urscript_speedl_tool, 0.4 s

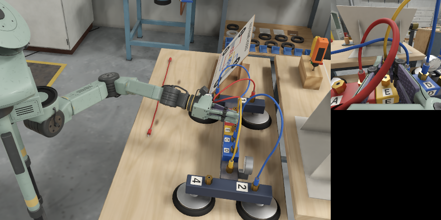R 259 826 1005, 94 9 -33, -33 1 -94, 13. Base. Camera 1023, 1 62 78, 100 -1 0

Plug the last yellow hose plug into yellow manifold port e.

speedl(in_tool([-0.026, -0.002, 0.004, 0.00, -0.01, -0.02]), a=5)
rq_move(254)
set_base([0.000, 0.000, 0.000])
